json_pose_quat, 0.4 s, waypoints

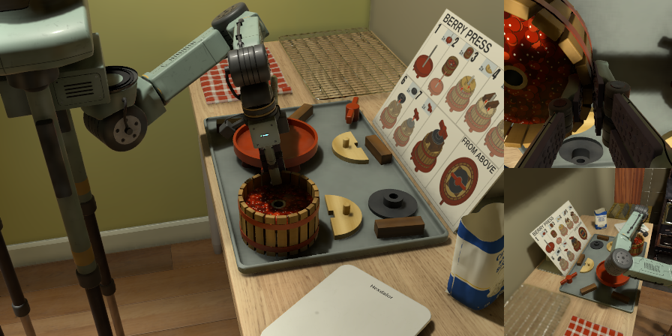R 523 -253 95, 17 -4 -99, 22 98 0, 9. Base. Camera 246 -1202 772, 20 81 -56, 96 -26 -4
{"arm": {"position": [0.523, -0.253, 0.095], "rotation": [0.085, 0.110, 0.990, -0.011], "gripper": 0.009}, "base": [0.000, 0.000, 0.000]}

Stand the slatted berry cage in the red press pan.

{"arm": {"position": [0.534, -0.227, 0.225], "rotation": [0.084, 0.141, 0.986, -0.022], "gripper": 0.000}}
